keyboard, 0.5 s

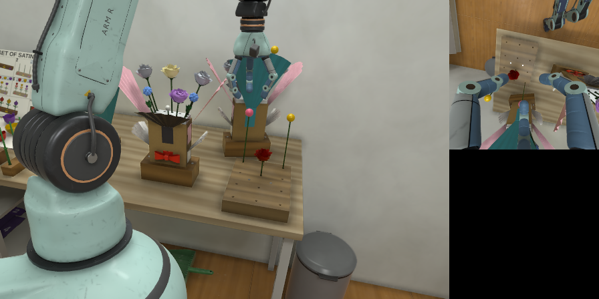R 86 272 836, 7 99 -8, -86 10 51, 59, tips 0 -38 146, 32 19 147, -33 19 146. Base. Camera 570, 3 47 88, 100 -7 0

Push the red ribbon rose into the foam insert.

> d54 f99 w38 i3 e7 j2
